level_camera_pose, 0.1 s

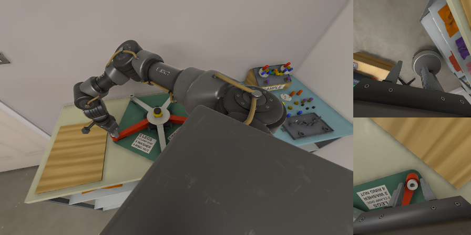R -345 641 388, 0 100 0, -88 0 47, 42. L -461 507 -147, 0 100 0, 64 0 77, 51. Base. Head -57 52. Camera 710, 0 79 62, 100 0 0
R414660347500600500412500547042 L385627213500600500564500577051 B500500500 E500500

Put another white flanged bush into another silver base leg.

R414658347
